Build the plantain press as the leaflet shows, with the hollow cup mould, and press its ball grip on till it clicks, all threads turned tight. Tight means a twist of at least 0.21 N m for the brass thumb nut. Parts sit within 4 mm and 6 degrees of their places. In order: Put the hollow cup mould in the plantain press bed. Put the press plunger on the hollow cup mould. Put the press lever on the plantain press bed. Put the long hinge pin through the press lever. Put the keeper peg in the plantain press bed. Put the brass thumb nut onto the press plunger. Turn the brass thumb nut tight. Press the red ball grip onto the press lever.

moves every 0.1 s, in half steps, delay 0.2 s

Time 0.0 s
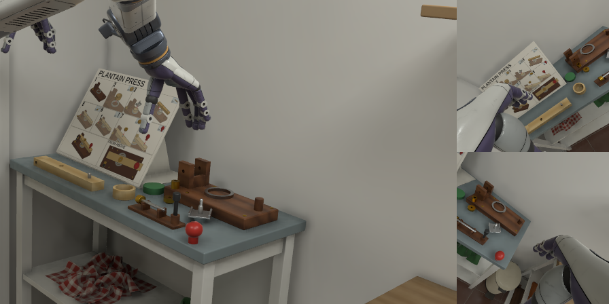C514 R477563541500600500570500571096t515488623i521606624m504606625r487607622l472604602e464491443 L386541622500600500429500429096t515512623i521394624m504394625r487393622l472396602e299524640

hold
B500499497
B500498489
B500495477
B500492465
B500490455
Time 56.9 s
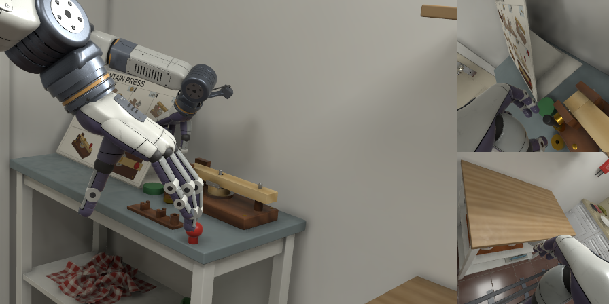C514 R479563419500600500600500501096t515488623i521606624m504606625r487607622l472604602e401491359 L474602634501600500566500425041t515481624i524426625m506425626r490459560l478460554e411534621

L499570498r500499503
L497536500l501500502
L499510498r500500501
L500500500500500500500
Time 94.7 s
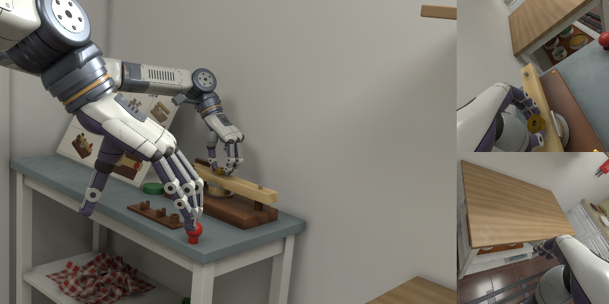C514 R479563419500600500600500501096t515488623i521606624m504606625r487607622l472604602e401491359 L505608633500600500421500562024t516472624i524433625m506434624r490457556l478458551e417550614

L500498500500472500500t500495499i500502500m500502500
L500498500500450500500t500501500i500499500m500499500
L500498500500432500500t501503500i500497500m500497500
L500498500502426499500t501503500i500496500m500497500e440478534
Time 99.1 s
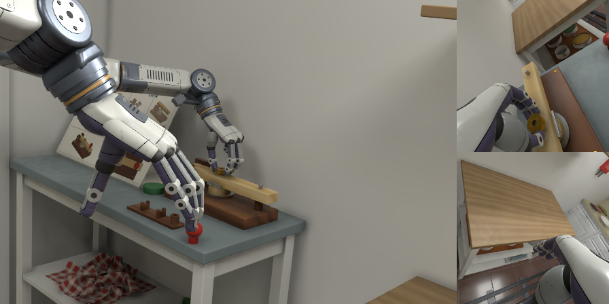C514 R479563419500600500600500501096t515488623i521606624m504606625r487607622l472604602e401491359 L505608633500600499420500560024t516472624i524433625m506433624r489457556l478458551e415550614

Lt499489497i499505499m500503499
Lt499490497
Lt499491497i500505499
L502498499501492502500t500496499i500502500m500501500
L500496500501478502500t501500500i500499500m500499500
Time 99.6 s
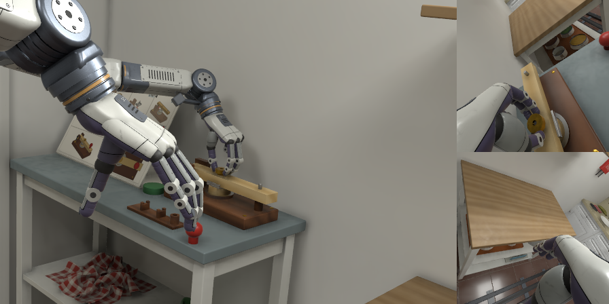C514 R479563419500600500600500501096t515488623i521606624m504606625r487607622l472604602e401491359 L505608633500600499421500561024t515472624i523432625m506433624r489457556l478458551e417550614

L500496500500458500500t500502500i500497500m500497500e448494532
L500498500502438499500i500497500m500497500
L499500498500426500500m500498500
L499500498499424498500i499500500
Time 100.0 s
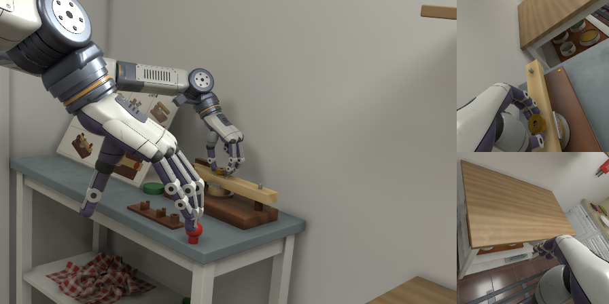C514 R479563419500600500600500501096t515488623i521606624m504606625r487607622l472604602e401491359 L505608633499600500412499548028t515475624i524431625m506432624r489457556l478458551e411550617

L500500500499426498500t500502500i500499500r500500503l501501503
L502500499500428500500m500499500r500501504l500501503
L502500499500424500500t500503501m500499501r501503504l501502506
L501500502500420500500m500499501r500501505l500501503
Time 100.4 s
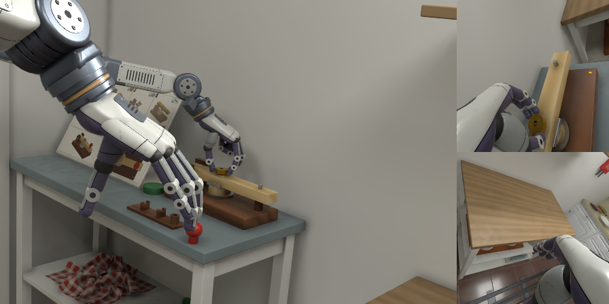C514 R479563419500600500600500501096t515488623i521606624m504606625r487607622l472604602e401491359 L505608633499600500400499497031t515475624i523430625m506430624r489458557l478458551e401546623

L500500503500416500500r500501505l500500503
L501500502500408500500m500499500r500500504l500500502
L501500502501392502500
L503500500501382502500i500499500r500500502
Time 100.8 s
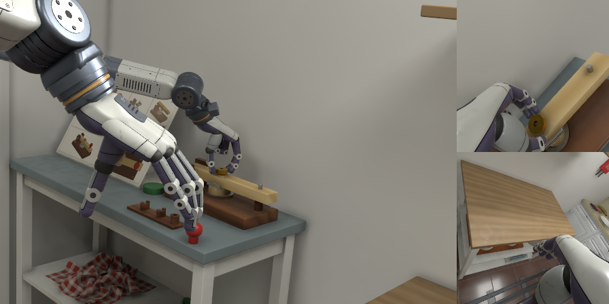C514 R479563419500600500600500501096t515488623i521606624m504606625r487607622l472604602e401491359 L505608633499600499417499444035t515478625i524429625m506429625r490460563l478460557e402546622

L502500499501378502500r500500501l501500501
L499500498501384502500
L499500498500394503500
L497502497500408503500l500501501
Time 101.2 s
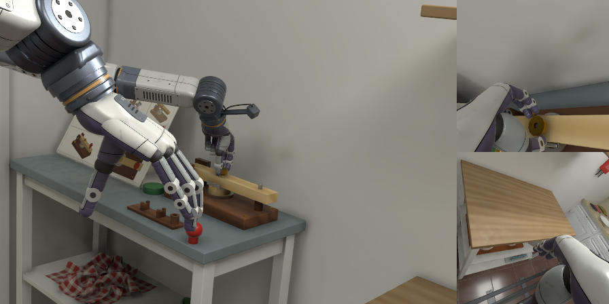C514 R479563419500600500600500501096t515488623i521606624m504606625r487607622l472604602e401491359 L505608634501600499484499401036t515478625i524428625m506428625r490460566l478460558e417553612

L497502497500440503500
L497502497
hold
hold
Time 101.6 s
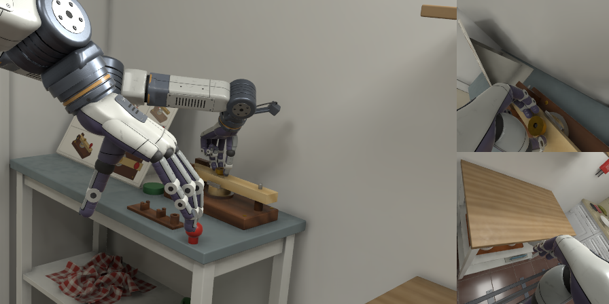C514 R479563419500600500600500501096t515488623i521606624m504606625r487607622l472604602e401491359 L505608633500600500546500411036t515479625i524428625m506428625r490460566l479461559e434553598

hold
hold
L500500497
hold
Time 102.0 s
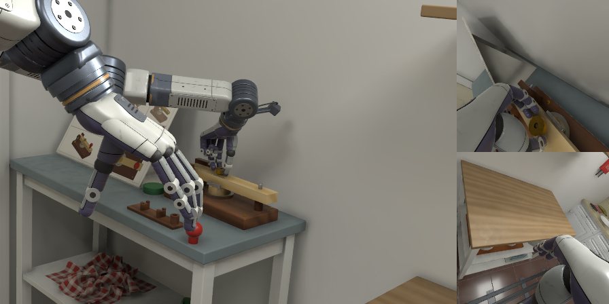C514 R479563419500600500600500501096t515488623i521606624m504606625r487607622l472604602e401491359 L504608633500600500547500412036t515478625i524428625m506428625r490460566l478461560e434553597

hold
hold
L498502501500504500500t500489500i500511500m500511500
L500502500500508500500
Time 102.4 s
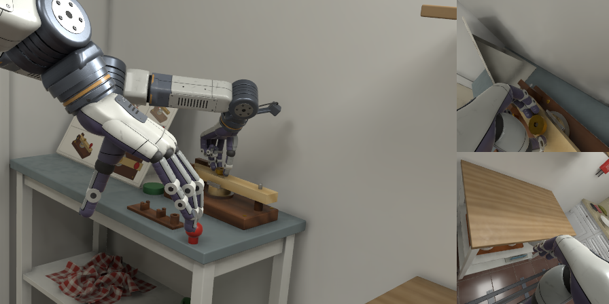C514 R479563419500600500600500501096t515488623i521606624m504606625r487607622l472604602e401491359 L505608633500600500547500412036t515478625i524428625m506428625r490460566l478461560e434553597

L500502500500514500500t500497499i500499500m500500499e486498517
L501502502500524500500t501493497i499498499m500499498r500500499l501500499
L501502502500558500500t501486495i499503498m500503497r500500497l501500497
L500500503500592500500t501483495i499507498m499506498
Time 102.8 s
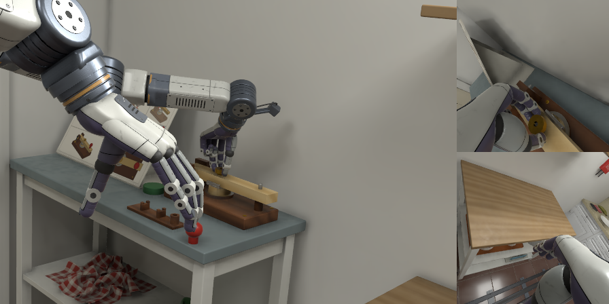C514 R479563419500600500600500501096t515488623i521606624m504606625r487607622l472604602e401491359 L504608633500600500542500409026t515474625i524433626m506434626r490460566l478461560e433553599

L497498503499614498500m499507498r500500497l501500497
L497498503499620498500t500484496i499507499m500509498r500500497l501499497e400474577
L498498501499620498500r500500497
L500500500499618498500r500500497l500500498
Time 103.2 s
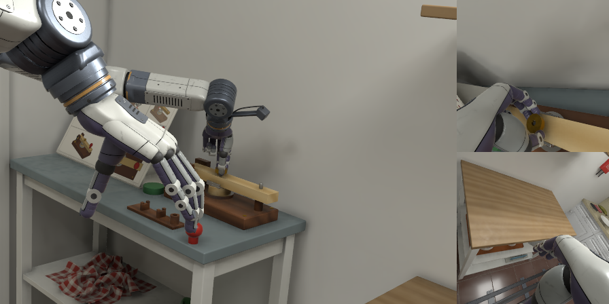C514 R479563419500600500600500501096t515488623i521606624m504606625r487607622l472604602e401491359 L505608633499600500485500401024t516471624i524433625m506432624r490460563l479461557e417554612

L502498499499604498500i499507498m500508497r500500497l500500498e448466532
L502498499499586498500
L503500500499578498500
L503500500499574498500r500499498l500499499
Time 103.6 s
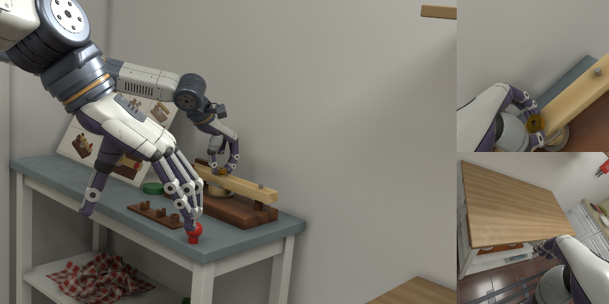C514 R479563419500600500600500501096t515488623i521606624m504606625r487607622l472604602e401491359 L504608633499600500417499444023t516471624i523433625m506433625r490460559l479460553e402547622

L501498502499572498500
L503498500499570498500
L501500502499574498500r499499499l500499499
L500500500500580500500
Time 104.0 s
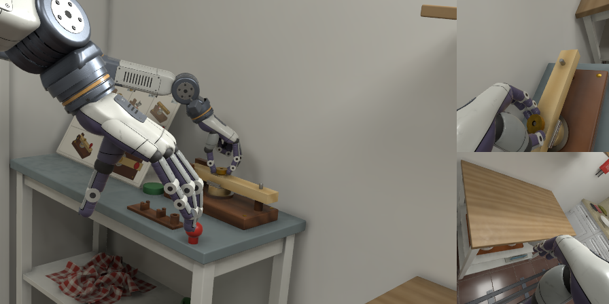C514 R479563419500600500600500501096t515488623i521606624m504606625r487607622l472604602e401491359 L504608633499600500400499495023t516471624i523433625m506433625r490460557l479459552e401546623

L500500500500584500500
L500498497499568498500t499484495r500498499
L500498497499536498500
hold
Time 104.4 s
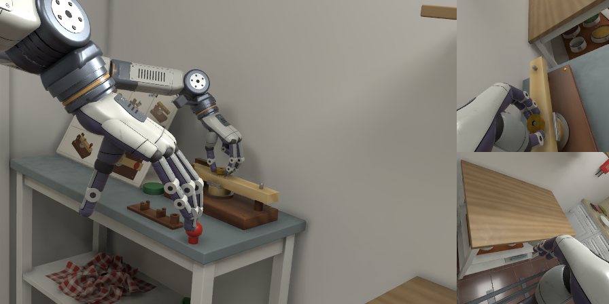C514 R479563419500600500600500501096t515488623i521606624m504606625r487607622l472604602e401491359 L504608634499600500413499548023t516471624i523433625m506433625r490459556l478459551e411550617

hold
hold
hold
hold
